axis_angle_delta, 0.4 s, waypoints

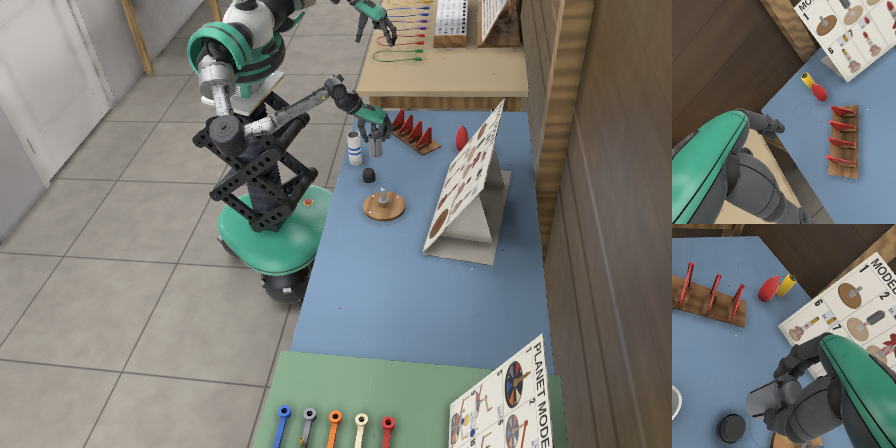R 546 -183 154, 1 0 -100, 87 50 1, 33, tips 16 22 124, 24 69 126, 6 71 125, -10 42 56, -22 42 51. L 448 116 319, 0 0 -100, -100 0 0, 96, tips 15 12 123, 23 -106 124, 6 -106 125, -10 -40 66, -21 -39 60. Base. Camera 1120 -1612 1193, -35 66 -67, 92 38 -10

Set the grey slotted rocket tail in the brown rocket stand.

right position: 4.5 -8.6 1.2; rotation: -0.04 -0.05 -1.00 3.7; gripper: 1.8; thumb: 0.0 2.1 -0.5; index: -0.1 -1.0 -0.2; middle: 0.0 -1.1 -0.3; ring: 0.0 0.1 0.0; little: 0.1 -0.1 0.1
left position: 0.0 0.0 0.0; thumb: 0.0 0.0 0.0; index: 0.0 0.0 0.0; middle: 0.0 0.0 0.0; ring: 0.0 0.0 0.0; little: 0.1 0.0 0.0
